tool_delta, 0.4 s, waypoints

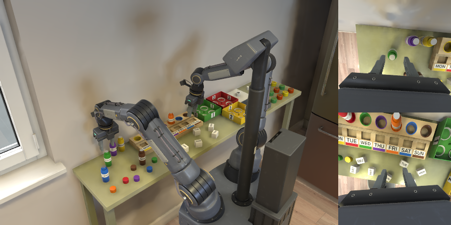R 100 891 1429, -13 99 9, 58 0 82, 42. L -318 936 1216, -10 99 12, 76 0 65, 49. Camera 1053, -1 53 85, 100 2 0

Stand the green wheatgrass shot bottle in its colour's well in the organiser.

R500500500500500500500 L498493511500500500500
